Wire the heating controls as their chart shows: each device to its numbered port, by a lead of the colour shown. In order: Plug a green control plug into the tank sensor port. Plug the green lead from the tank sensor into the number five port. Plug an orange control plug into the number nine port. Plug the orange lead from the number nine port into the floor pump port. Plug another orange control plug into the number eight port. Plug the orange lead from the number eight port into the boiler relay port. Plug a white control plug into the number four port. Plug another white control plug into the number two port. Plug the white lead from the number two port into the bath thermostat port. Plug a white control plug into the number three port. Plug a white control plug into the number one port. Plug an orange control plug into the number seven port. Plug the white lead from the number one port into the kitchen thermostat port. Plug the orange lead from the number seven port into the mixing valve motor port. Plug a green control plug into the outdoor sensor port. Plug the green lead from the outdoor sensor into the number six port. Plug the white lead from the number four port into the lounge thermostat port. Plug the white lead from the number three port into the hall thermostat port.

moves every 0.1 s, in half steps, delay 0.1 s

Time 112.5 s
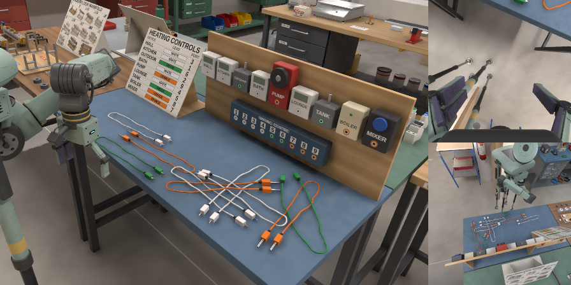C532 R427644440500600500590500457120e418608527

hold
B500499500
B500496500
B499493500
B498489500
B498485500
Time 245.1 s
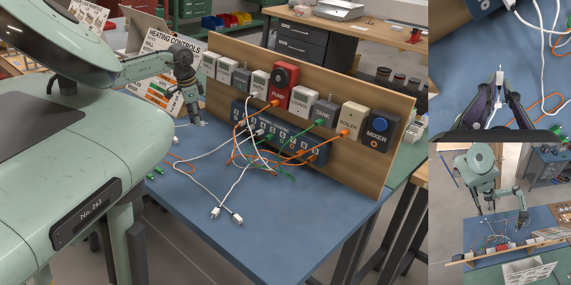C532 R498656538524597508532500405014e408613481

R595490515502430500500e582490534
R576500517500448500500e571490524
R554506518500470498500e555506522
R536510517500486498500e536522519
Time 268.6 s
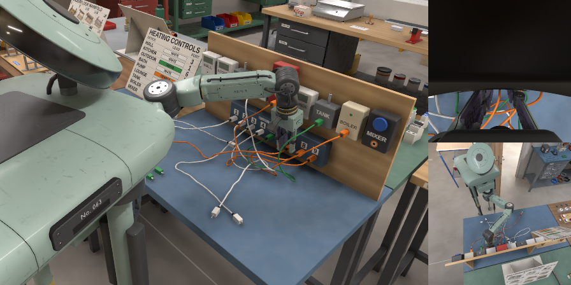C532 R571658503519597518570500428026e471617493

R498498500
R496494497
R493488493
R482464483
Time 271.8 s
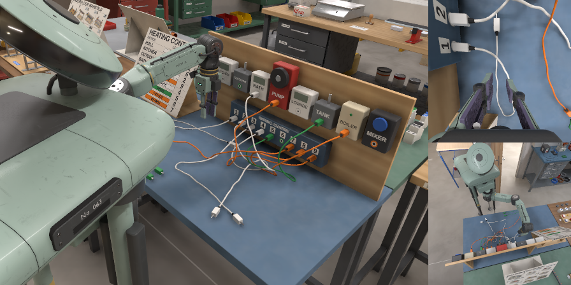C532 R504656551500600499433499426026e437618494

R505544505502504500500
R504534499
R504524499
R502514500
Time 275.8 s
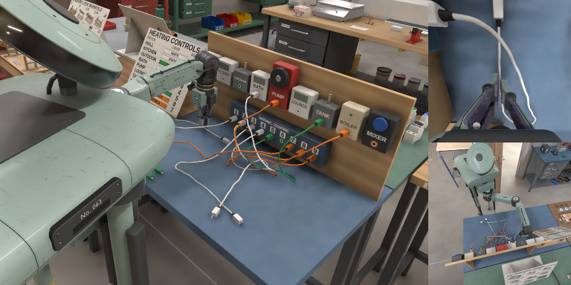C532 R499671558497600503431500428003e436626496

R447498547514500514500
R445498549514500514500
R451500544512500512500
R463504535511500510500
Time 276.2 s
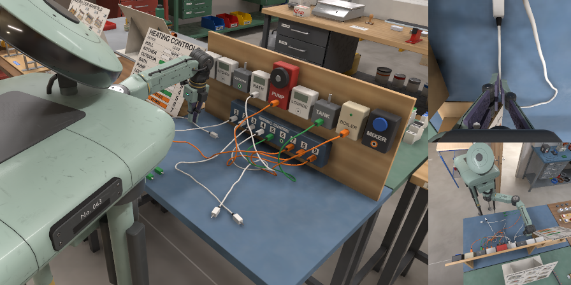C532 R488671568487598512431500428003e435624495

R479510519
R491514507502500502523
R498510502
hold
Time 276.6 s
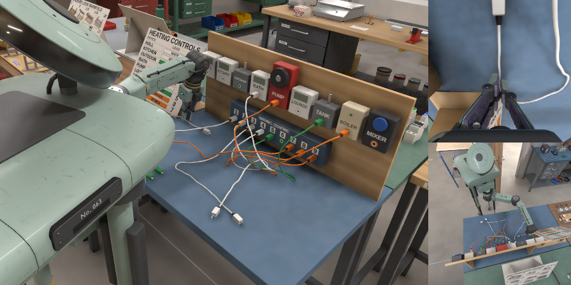C532 R482672573483597516431500428005e434625495

R502502500
hold
hold
hold
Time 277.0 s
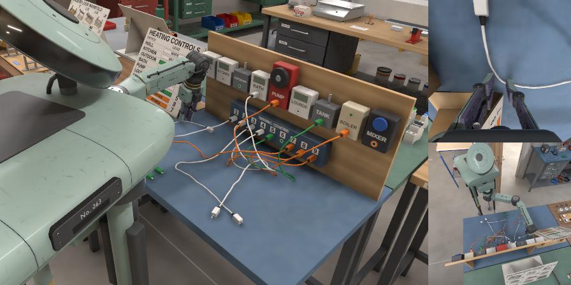C532 R482673573482597516431500428025e434625495

hold
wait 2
R500500500
R500492500
R502480500e505486497
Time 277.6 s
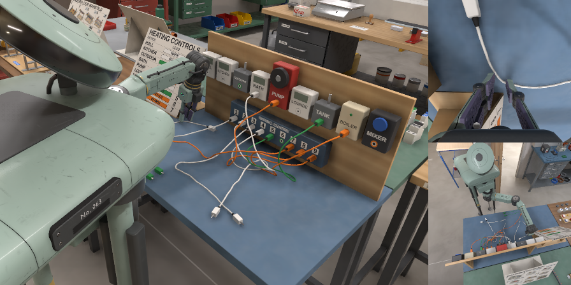C532 R482672573482597517431500428025e434625495

R502470500e505482495
R500468500e505482495
R500474500
R500482500
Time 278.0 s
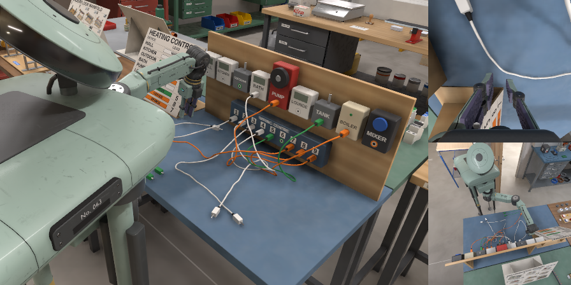C532 R482667573483597517431500428026e435622495

R500490500
R500494500
hold
hold
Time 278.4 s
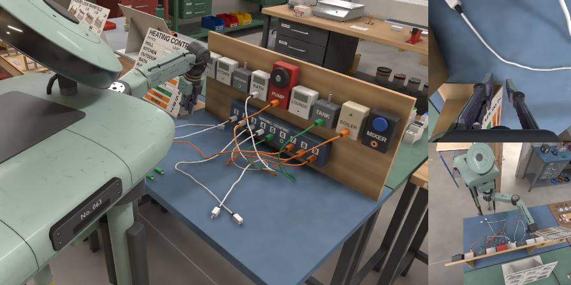C532 R482664573482597516431500428026e436620494

hold
R504500499500498498500
R513500496497494494500
R527502492494486487500
R542504488491480481500
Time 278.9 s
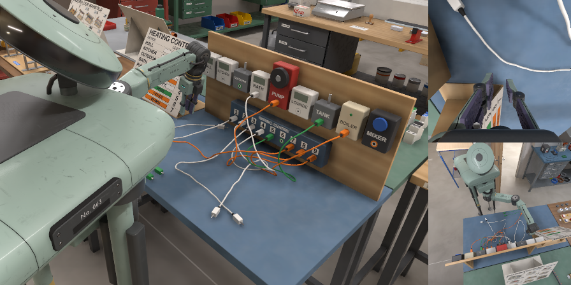C532 R483664573484598515433501426026e437621495

R551504485489476476500
R553502483489476474500
R555502481490474472500e504510503
R553502483492474473500
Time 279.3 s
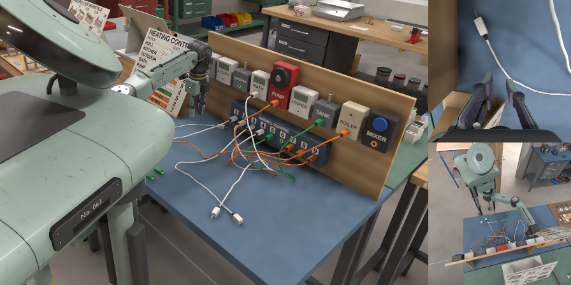C532 R494665570498600507446505416026e440624496

R553500485494476473500
R553502485496476471500
R553502485498478471500
R550500487498480473500
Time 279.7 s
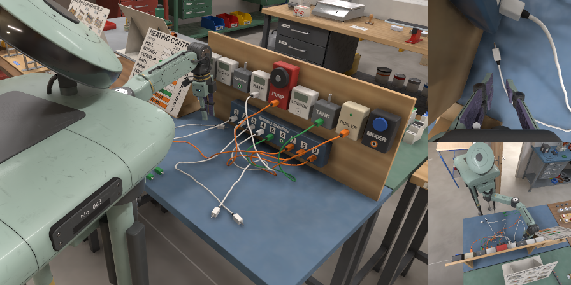C532 R505665567518598504464510407026e439627496

R540500489499484480500e480514497
R529502492498486484500
R517500494499492490500
R508500497
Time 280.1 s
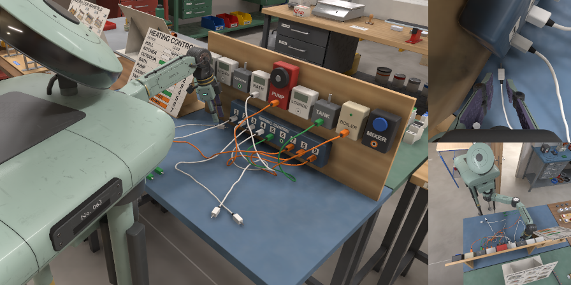C532 R514665564532594506478514403026e435631496

R502500498500500498500
hold
hold
hold
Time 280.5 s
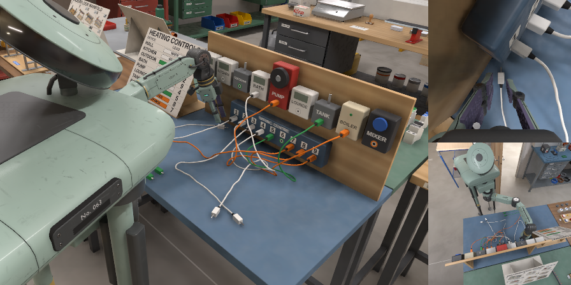C532 R515665564535594506480514403026e434632496

R500504500
R500508500
R500514500
R500520500
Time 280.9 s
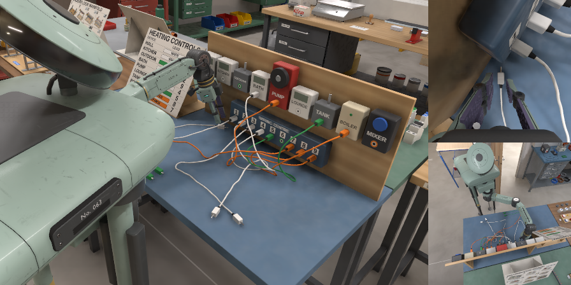C532 R515666564535594506480514403026e434632496

R500524500500500498500
R500524500
R500520500
R500516500
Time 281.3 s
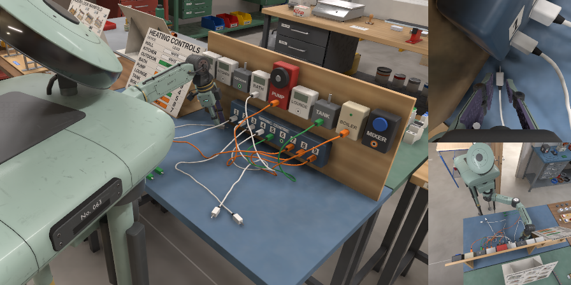C532 R515671564535593506480514403026e432635496

hold
hold
R500500500500500500474
hold
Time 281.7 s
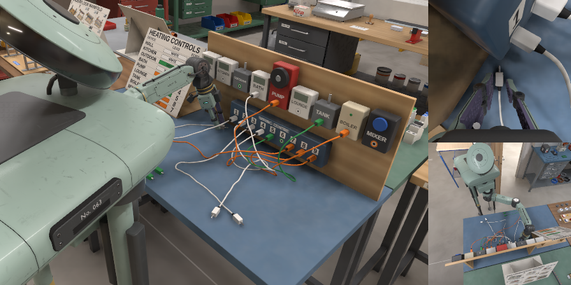C532 R515673564535593506480514403026e432636496

hold
hold
hold
hold
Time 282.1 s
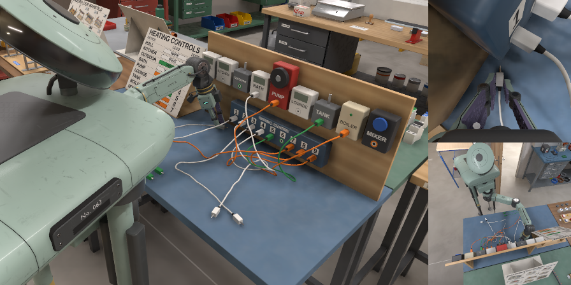C532 R515673564535593506480514403015e432636496

hold
hold
hold
hold
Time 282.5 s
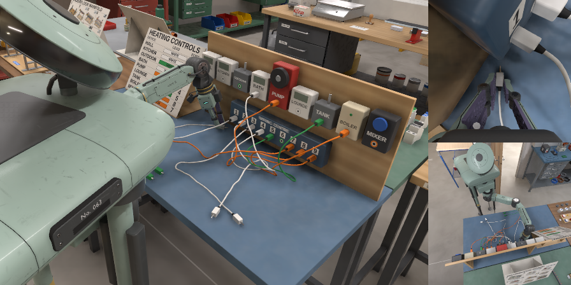C532 R515673564535593506480514403014e432636496

R494498497
R487494492
R472486484498494500500e467488491
R461476476498486502500
R461462476496476501500
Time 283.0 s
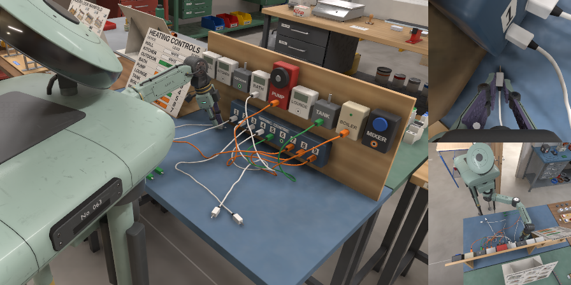C532 R512672562535593507481514403014e428636495

R471452480494468499500
R482444487494464501500
R489436490494462501500e495454489
R495430493494462499500e501450490
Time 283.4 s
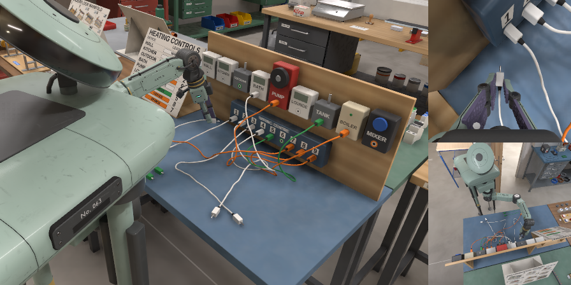C532 R505662558533594511503511401014e421630492

R495432495494462499500e505454491
R495432495494462499500e506454489
R497432494496464499500
R497430494496462499500
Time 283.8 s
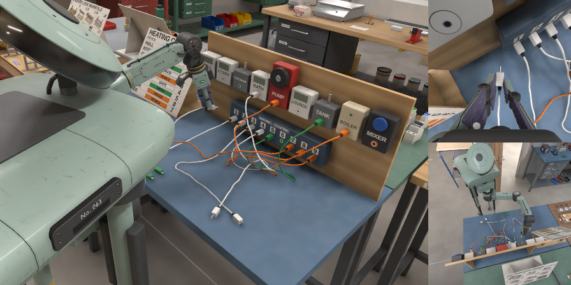C532 R504648556530594516531507405014e422620490

R497432495494462497500
R500440498494464497500
R504444501496464497500e522458489
R507458505496466497500e523462491
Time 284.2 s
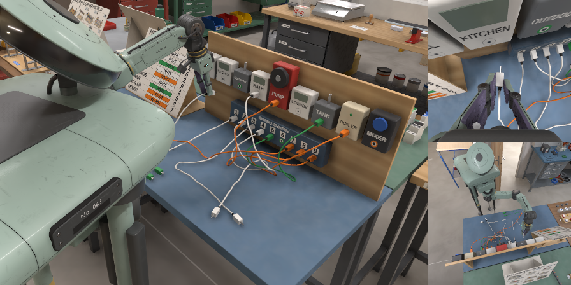C532 R504633555526594520556503417014e425611489

R510468512498470498500
R512482514498482498500
R514490514
R510494512
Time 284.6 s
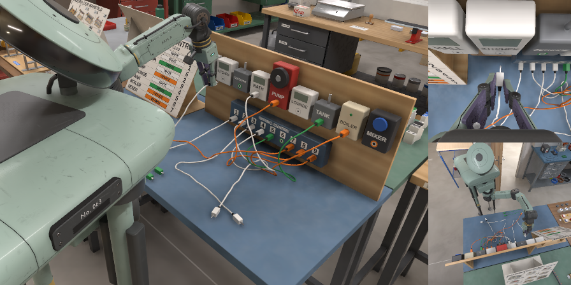C532 R506626557523595523572500430014e431605488

R507494509
R505496505
hold
hold
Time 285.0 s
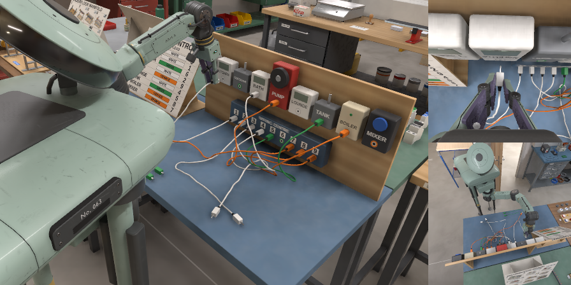C532 R508625559523594523572500430014e434605488

hold
R502500502
R505498505500498502500
R509498509
R513498510500498502500
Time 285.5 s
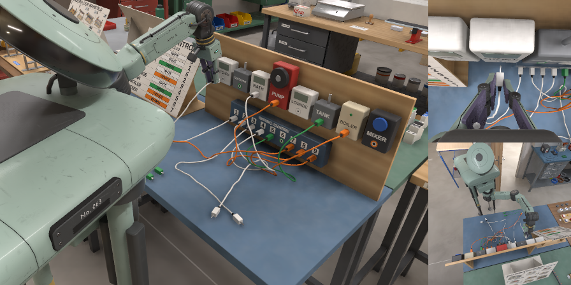C532 R508624560522595523572500431014e435605488

R510498512
R512498512
R512500512
R514498514
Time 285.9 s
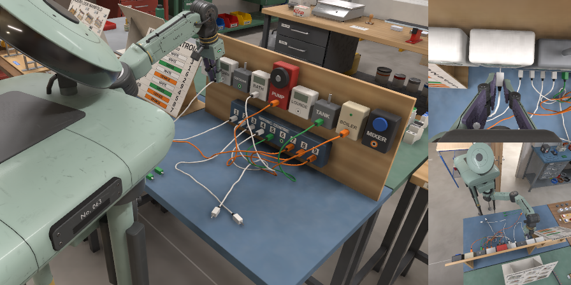C532 R511624562521595523573500431014e440605489

R516498514
R518498517
R516500514
hold
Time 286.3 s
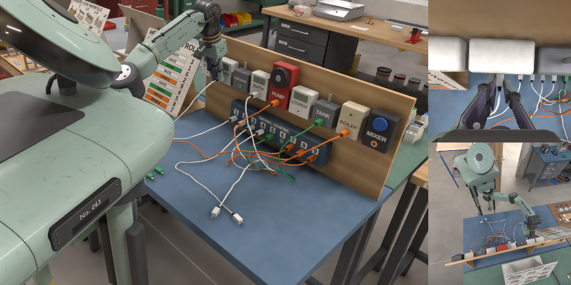C532 R512624564520596521573500431014e445605490

R511500510
R507500507
R505500505
R504500503
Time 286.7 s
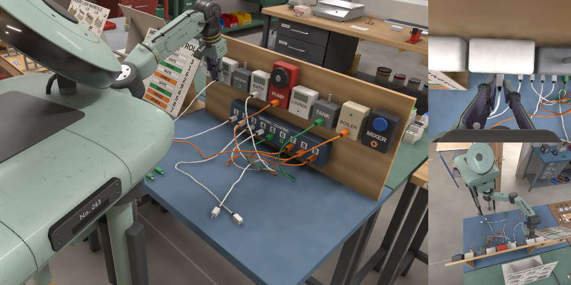C532 R512624564520595522573500431014e445605490

R504500501
hold
R504498503
hold
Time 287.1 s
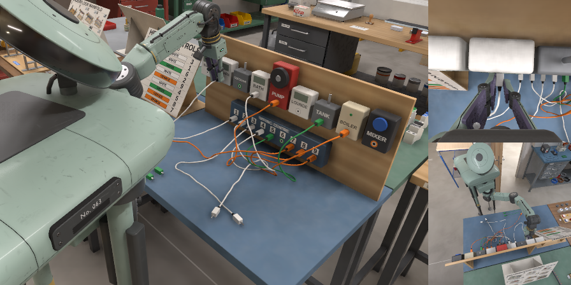C532 R512624564521595523573501432014e444605490

hold
R500498498
R495498493
R488498486e475494494
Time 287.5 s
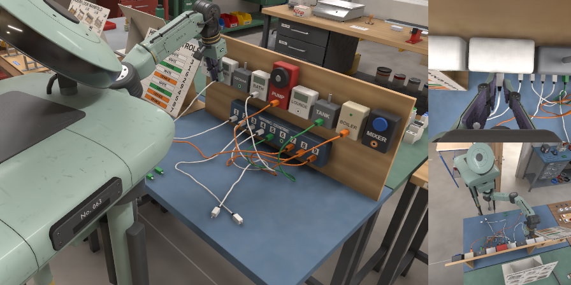C532 R512625564521595523573501432014e444605490

R481498479e471492492
R479498479
R484498484
R493500493
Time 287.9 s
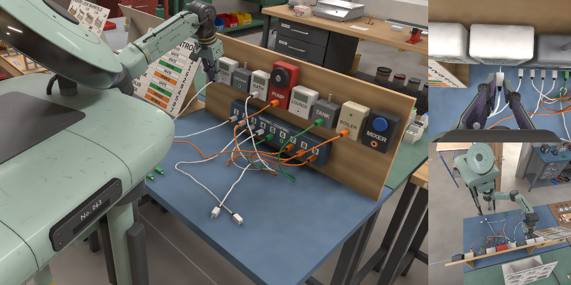C532 R509624561522595524573501432014e438604488

R496502497498500500500
R498500498
hold
hold
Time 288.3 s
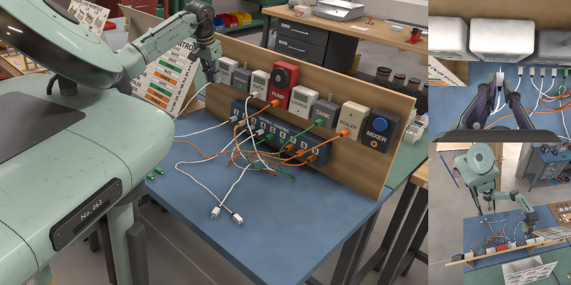C532 R508624560522595523573500431014e436604488

hold
R502500502
R503502505502500498500
R505504505
R505504507502500498500
R509502509502500498500
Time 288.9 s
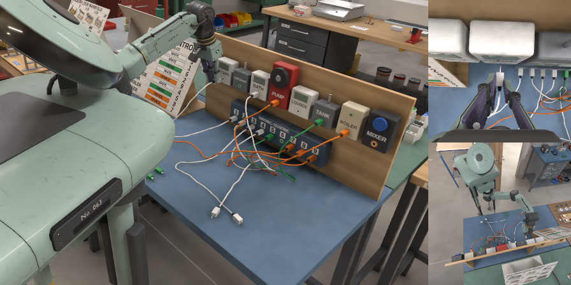C532 R509625560522594524573500432014e436605488

R510500512
R514500512
R518502517
R518502517
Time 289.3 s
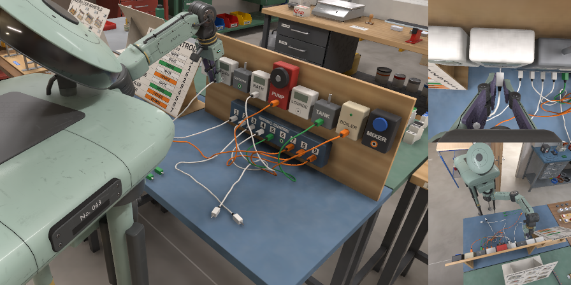C532 R511625562523594524573500431014e439605489

R516502516
R514504514502500498500
hold
R509504509
